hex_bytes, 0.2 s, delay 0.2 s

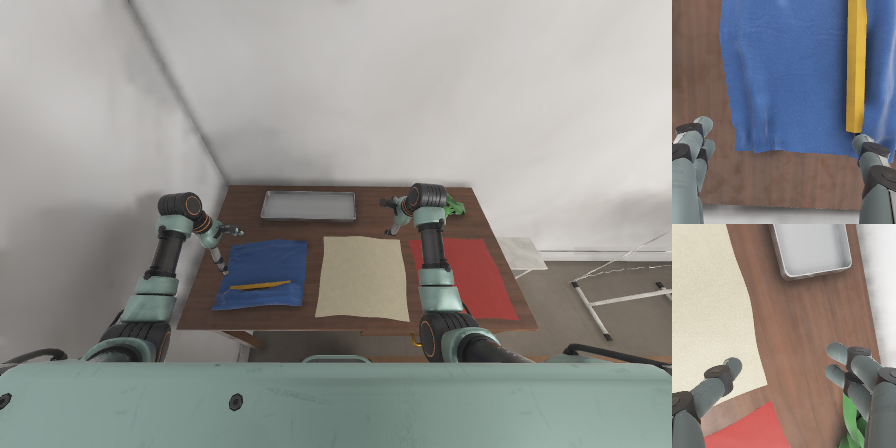R 198 633 464, -15 91 37, 22 -34 92, 79, tips 0 -49 146, 12 47 147, -12 47 147. L -340 673 356, 18 98 -1, 1 -1 -100, 126, tips 0 75 146, 12 -74 147, -12 -74 147. Base. Head 0 55. Camera 1560, 1 82 57, 100 -2 0

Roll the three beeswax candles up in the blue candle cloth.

8008008008008008005E880080080080080080080080080078C8007DE80383A7F9002800800800800800800800800800800800800800800
